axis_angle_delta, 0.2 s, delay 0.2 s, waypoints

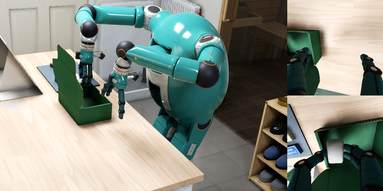R 469 -65 111, 10 -1 -99, 10 100 0, 37, tips 0 -27 145, 12 28 146, -12 27 146. L 460 220 134, 10 -16 -98, 1 99 -16, 126, tips 0 75 145, 12 -74 147, -12 -74 146. Base. Camera 1115 1517 900, -47 -77 -44, -87 49 7

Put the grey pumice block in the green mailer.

right position: -0.3 2.5 -0.1; rotation: 0.06 -0.01 1.00 5.9; gripper: 2.3; thumb: 0.0 1.2 -0.4; index: 0.0 -0.9 -0.3; middle: 0.0 -1.0 -0.3
left position: 0.0 0.0 0.0; rotation: 0.79 -0.49 0.36 0.4; thumb: 0.0 0.0 0.0; index: 0.0 0.0 0.0; middle: 0.0 0.0 0.0
base: 0.0 -0.1 0.0
